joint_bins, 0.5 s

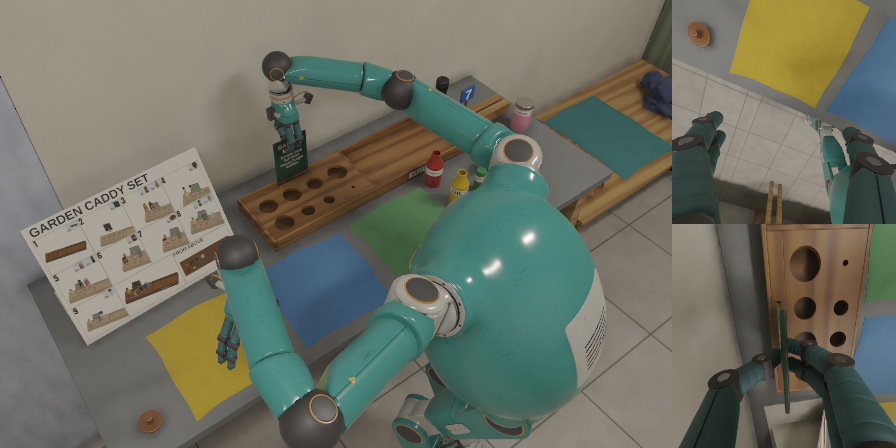R joints 117 38 -69 47 -87 104 57, 635 -131 982, -7 0 -100, -93 36 7, 0, tips 0 -9 145, 12 7 146, -12 7 146. L joints 118 118 -76 126 -66 97 -54, 341 392 1024, 1 0 -100, 0 -100 0, 126, tips 0 75 145, 12 -74 147, -12 -74 147. Torso joints 407. Base. Camera -166 855 2074, 37 -56 -74, -84 -55 0

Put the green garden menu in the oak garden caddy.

126 129 128 132 128 126 130 0 128 128 128 128 128 128 128 128 128 128 128 128 128 128 128 128 255 128 128 128 128 128 128 128 128 128 128 128 128 128
